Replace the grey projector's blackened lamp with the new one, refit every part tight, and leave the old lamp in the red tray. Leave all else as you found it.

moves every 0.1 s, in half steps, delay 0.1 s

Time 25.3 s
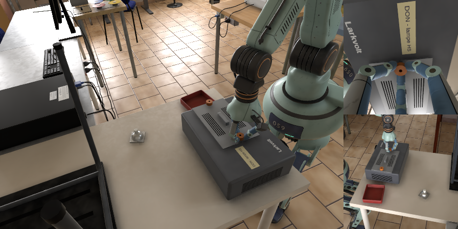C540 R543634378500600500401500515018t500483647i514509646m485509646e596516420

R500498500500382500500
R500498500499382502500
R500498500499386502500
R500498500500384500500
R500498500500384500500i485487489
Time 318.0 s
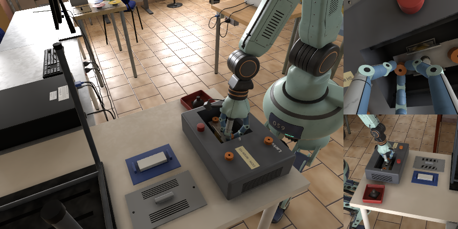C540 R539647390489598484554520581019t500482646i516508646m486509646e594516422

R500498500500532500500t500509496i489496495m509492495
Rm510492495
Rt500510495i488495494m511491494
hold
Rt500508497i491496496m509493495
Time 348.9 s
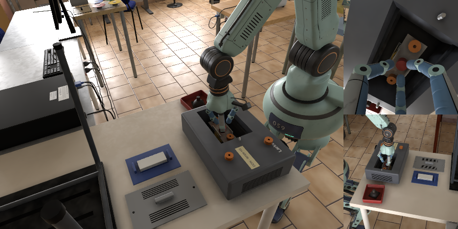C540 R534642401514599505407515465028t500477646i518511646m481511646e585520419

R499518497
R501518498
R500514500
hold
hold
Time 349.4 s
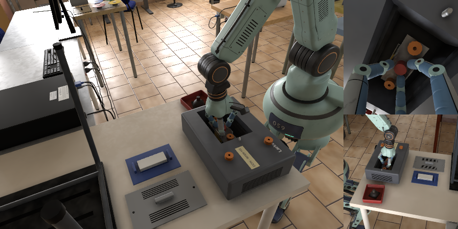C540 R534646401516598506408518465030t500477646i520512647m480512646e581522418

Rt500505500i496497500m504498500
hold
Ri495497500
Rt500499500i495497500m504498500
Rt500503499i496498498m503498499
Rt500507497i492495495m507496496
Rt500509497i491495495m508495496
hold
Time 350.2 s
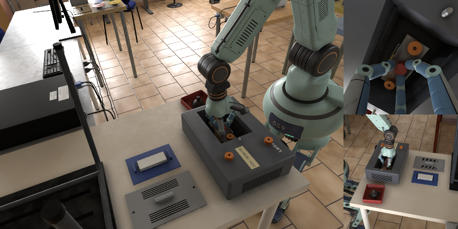C540 R534646401516598506408518465021t500481646i516509646m483509646e581522418

Rt500507497
Rm508495496
hold
Rt500507497i491494495m509495496
R500498500
R500496500t500508497
R500496500i490494495m509494495
Rt500509496i489493494m511494494
Ri488493494m512493494
hold
Rt500507497i491494495m509495495
Rt500502499i497498498m503498498
Rt500499500i501500500m499501500
Rt500497500i503502500m497502500
Rt500497500
hold
Ri502501500m499500500
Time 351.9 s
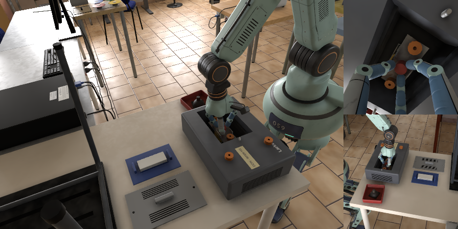C540 R534646401516598506408517465027t500479646i518511647m481511646e582522418

Rt500499500
R500496500
R500486500
R500474500t500494500i505503500m495503500
R500466500t500482500i516509500m484509500
R500464500t500471500i525514500m475515500
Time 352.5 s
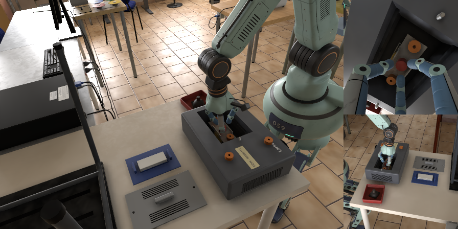C540 R534641401516598506408517465034t500475646i522513647m479512646e584521419

R500460500t500464500i532518500m468519500
R498456499t500462500i534520500m465520500
R494450498500504500500t500464498i535521496m465520496
R491450495501508498500t500468492i530518491m470517491
R484464490501512498500
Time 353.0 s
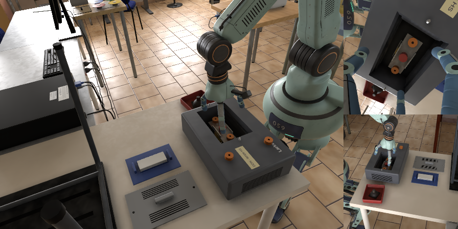C540 R533629401516599506407517467141t500421647i568539647m432539646e590518421

R473482486500520500500t500487493m490506494
R459490479500530500500i504502497
R446494474500540500500
R438500471500544500500t500501500
R437502469500546500500
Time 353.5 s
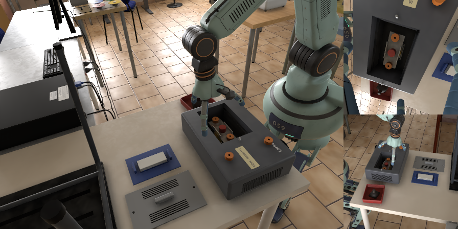C540 R523625395518598502402518494142t500403638i582547639m418547639e585520420

R436500466500548500500
R436500466500548500500
R433500468500550500500
R435500468498548499500
R436500466497548501500
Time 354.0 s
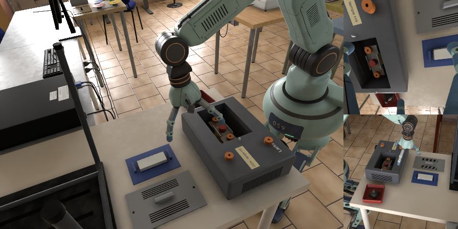C540 R504625386517598494410518539142t500405639i582547639m418547639e571528416

R436500466499548502500
R434500466499550502500
R435502468499548502500
R437502469497546501500
R441502468497546501500
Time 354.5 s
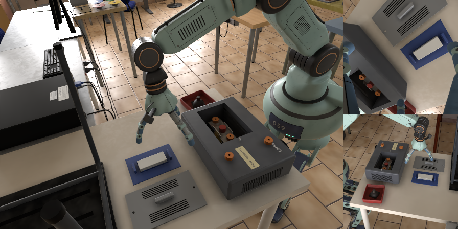C540 R486625377512598487437518575142t500405639i582547639m418547639e559539413

R448506473500540500500
R457514478500532500500
R469530485499522502500
R482544491499514502500
R491554495
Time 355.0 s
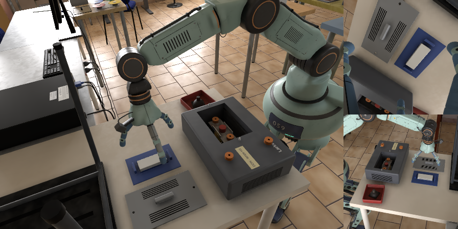C540 R474630371508598483463518591142t500405639i582547639m418547639e550550410

R495560496499504502500
R498560499
R500554500
R502546501
R500534500
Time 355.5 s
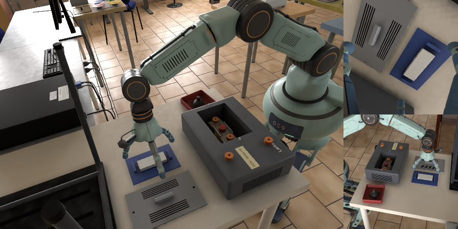C540 R473646370507598483465518592142t500405639i582547639m418547639e547555408

R500522500
R502514501
R500506500
hold
R500500500
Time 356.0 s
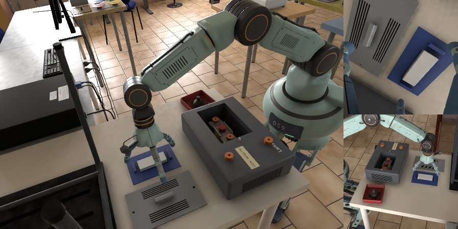C540 R473650370506598483465518592142t500405639i582547639m418547639e546557408

hold
R500502500
R498512499
R497524501500498500500
R497528501
R500528500
R500528500
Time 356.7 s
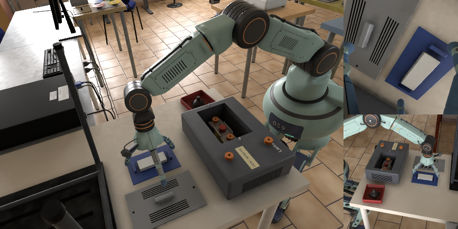C540 R473654370507598483464518592142t500405639i582547639m418547639e545559408

R500524500
R500512500
hold
hold
Rt500505503i496497503m504498503
hold
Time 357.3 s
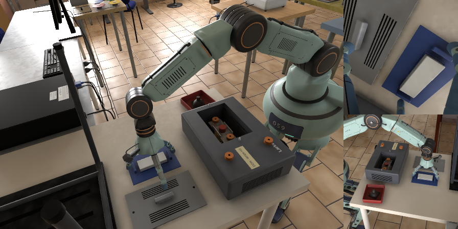C540 R473659370507598483464518592142t500405639i582547639m418547639e544561407

Rt500505503m504498503
Rt500503502i497498503m504498503
Rt500502502i497498503m504498503
Rt500502502i496498503m504497503
Rt500503502i499500501m500500499
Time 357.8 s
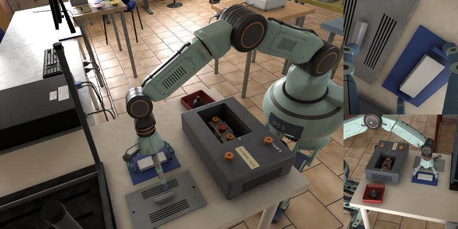C540 R473659370507598483464518592142t500411642i578545642m422545642e544561407

Rt500501500i495498502m504498502
Rt500505501i488494505m511494505
Rt500511503i479489507m520489508
Rt500515505i474486508m526486509
Rt500512504
Rt500507502i475491507
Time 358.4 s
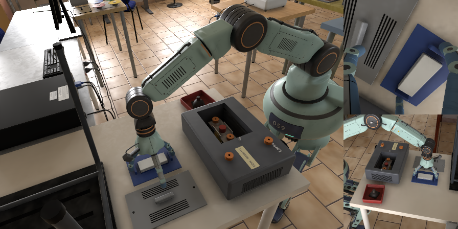C540 R473659370507598483464518592142t500423647i575538645m424539644e544561407

Rt500488497i500505500m502506500
Rt500486496i500507499m502508500
Ri500508499m503509500
Ri497506500
Ri495506501m505503501
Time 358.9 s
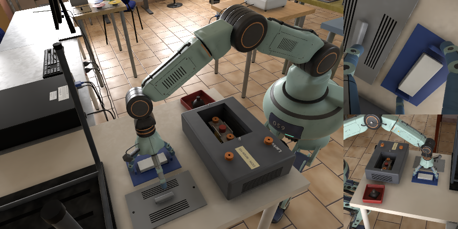C540 R473659370507598483464518592142t500416645i578541644m423543644e544561407

hold
R499500502i494503502m506500502
Ri493500502
R499500502i493498503m507498503
Ri492497504
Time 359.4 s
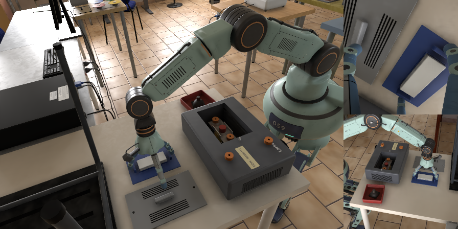C540 R473659370507598483464518592142t500415645i577547643m424546643e544561407

Ri492497504m508497503
Ri491496504
Ri490496504m508497503
Ri490495505m509497504
Ri490496504
Ri489496505
